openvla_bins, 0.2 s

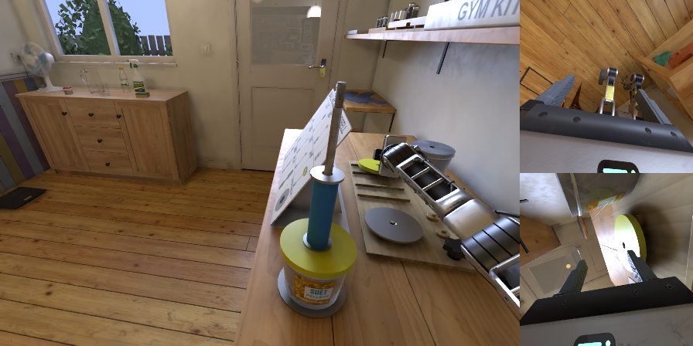R 397 -59 784, 29 -12 95, -11 98 16, 72. L -306 131 173, 0 87 48, 92 -20 35, 110. Base. Camera 418, 0 -88 -48

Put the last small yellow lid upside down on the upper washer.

124 137 120 119 127 131 167 128 128 128 128 128 128 255 128 128 128
